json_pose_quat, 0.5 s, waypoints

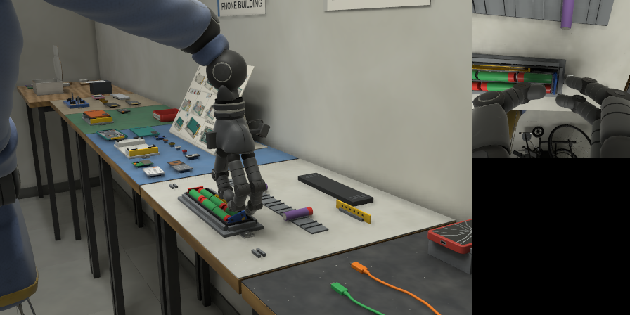R 488 -519 50, 1 -4 -100, -10 -99 4, 23, tips 0 -20 159, 15 33 170, -15 19 160. Base. Camera -20 -1338 402, 51 82 -25, 84 -54 -3
{"arm": {"position": [0.488, -0.519, 0.050], "rotation": [0.022, 0.998, -0.052, 0.005], "gripper": 0.023, "thumb": [0.000, -0.020, 0.159], "index": [0.015, 0.033, 0.170], "middle": [-0.015, 0.019, 0.160]}, "base": [0.000, 0.000, 0.000]}

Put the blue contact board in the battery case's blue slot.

{"arm": {"position": [0.487, -0.528, 0.051], "rotation": [0.038, 0.998, -0.052, 0.004], "gripper": 0.015, "thumb": [0.000, -0.019, 0.159], "index": [0.015, 0.018, 0.160], "middle": [-0.015, 0.018, 0.160]}, "base": [0.000, 0.000, -0.001]}
